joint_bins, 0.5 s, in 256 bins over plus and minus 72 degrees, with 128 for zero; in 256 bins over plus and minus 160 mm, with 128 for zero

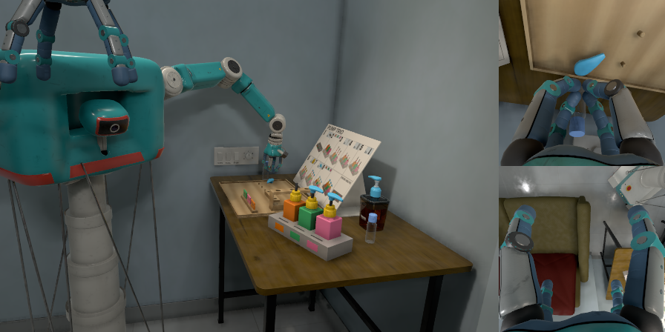R joints 110 63 -83 71 -68 106 123, 513 -319 1216, 0 0 -100, 0 100 0, 126, tips 0 -73 123, 72 0 123, 0 72 123, -72 0 123. L joints 20 102 -74 75 -65 48 -103, 191 753 814, -14 9 -99, 24 -96 -12, 8, tips 0 10 123, 11 0 123, 0 -11 123, -10 0 123. Torso joints 460. Base. Camera 895 -562 1222, -51 82 -26, 84 53 3

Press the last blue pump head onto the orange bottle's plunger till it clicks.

128 128 128 128 128 128 128 255 128 128 128 128 128 128 128 128 128 128 128 128 133 122 117 122 131 123 125 16 128 128 128 128 128 128 128 128 128 128 128 128 128 128 128 128
